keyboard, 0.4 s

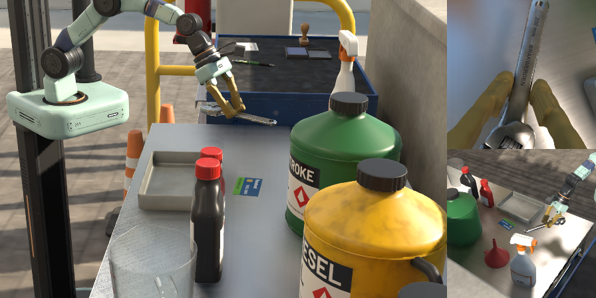R 33 521 1482, 48 83 -28, -55 5 -83, 20. Camera 1517, 1 39 92, 100 -2 0

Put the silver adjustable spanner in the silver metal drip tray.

> a34 f1 s58 i1 e16 l2 x20
